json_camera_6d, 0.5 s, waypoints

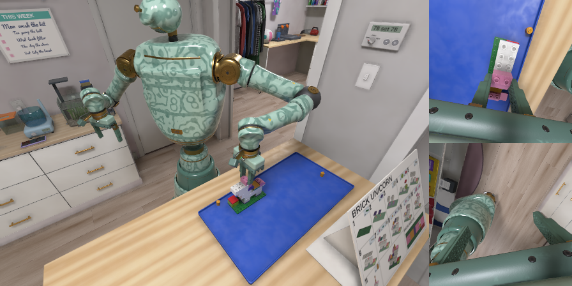R -520 -29 970, 4 79 62, -95 -17 27, 110. L 120 131 730, 4 81 58, -56 -47 68, 30. Base. Camera 686, -3 -80 -60
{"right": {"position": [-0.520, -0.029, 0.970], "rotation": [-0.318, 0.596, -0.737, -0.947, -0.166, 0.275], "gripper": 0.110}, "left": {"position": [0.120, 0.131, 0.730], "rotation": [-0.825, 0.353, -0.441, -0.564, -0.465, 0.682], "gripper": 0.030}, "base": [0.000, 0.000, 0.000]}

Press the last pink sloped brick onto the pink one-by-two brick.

{"right": {"position": [-0.520, -0.029, 0.970], "rotation": [-0.318, 0.596, -0.737, -0.947, -0.166, 0.274], "gripper": 0.110}, "left": {"position": [0.121, 0.136, 0.735], "rotation": [-0.820, 0.357, -0.448, -0.571, -0.464, 0.677], "gripper": 0.000}, "base": [0.000, 0.000, 0.000]}
